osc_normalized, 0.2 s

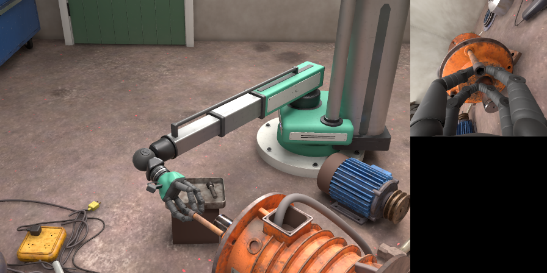R 450 812 278, -70 66 -27, 45 12 -89, 15, tips 18 -13 144, 18 18 148, -18 5 145, -18 -5 145. Camera 349 1907 1184, 6 -86 -51, -100 -6 -1

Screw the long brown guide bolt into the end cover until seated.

[-0.008, -0.002, 0.009, -0.118, 0.133, -0.040, 0.99, 0.000, 0.000, 0.000, 0.000, 0.000, 0.000, 0.000, 0.000, 0.000, 0.000, 0.000, 0.000]
